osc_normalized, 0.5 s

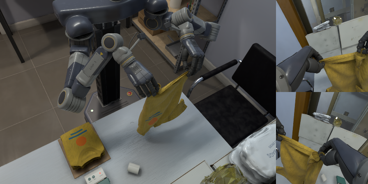R 500 -87 404, 39 34 -86, 92 -6 39, 0, tips 14 47 121, 24 57 125, 4 59 126, -12 51 121, -28 54 109. L 499 82 412, 39 -38 -84, -92 -8 -39, 0, tips 15 -46 122, 17 -58 125, 4 -54 123, -12 -51 122, -27 -53 109. Base. Camera 875 -441 1070, -48 36 -80, 52 85 7

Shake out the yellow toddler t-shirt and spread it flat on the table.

[-0.002, 0.093, -0.320, 0.286, 0.117, -0.012, 1.00, 0.000, 0.000, 0.000, 0.000, 0.000, 0.000, 0.000, 0.000, 0.000, 0.000, 0.000, 0.000, 0.000, 0.000, 0.000, 0.000, 0.000, 0.000, 0.000, 0.000, 0.000, 1.00, 0.000, 0.000, 0.000, 0.000, 0.000, 0.000, 0.000, 0.000, 0.000, 0.000, 0.000, 0.000, 0.000, 0.000, 0.000, 0.000, 0.000, 0.000]
